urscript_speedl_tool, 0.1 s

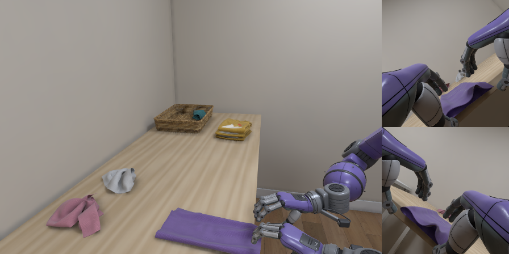R 212 506 625, -71 70 -6, -70 -72 -5, 58, tips 15 10 124, 21 83 125, 4 83 125, -13 84 121. L 185 501 529, -58 70 42, 56 72 -41, 57, tips 15 -11 124, 21 -83 125, 4 -83 125, -12 -84 122. Base. Camera 1333, -1 30 95, 100 3 0

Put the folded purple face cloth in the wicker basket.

speedl(in_tool([-0.017, 0.007, 0.082, -0.13, -0.02, -0.02]), a=5) # right
rq_move(101) # right
set_thumb([0.000, 0.000, 0.000]) # right
set_index([0.000, 0.000, 0.000]) # right
set_middle([0.000, 0.000, 0.000]) # right
set_ring([0.000, 0.000, 0.000]) # right
speedl(in_tool([-0.016, -0.008, 0.086, 0.11, 0.00, 0.00]), a=5) # left
rq_move(102) # left
set_thumb([0.000, 0.000, 0.000]) # left
set_index([0.000, 0.000, 0.000]) # left
set_middle([0.000, 0.000, 0.000]) # left
set_ring([0.000, 0.000, 0.000]) # left
set_base([0.000, 0.000, 0.00])
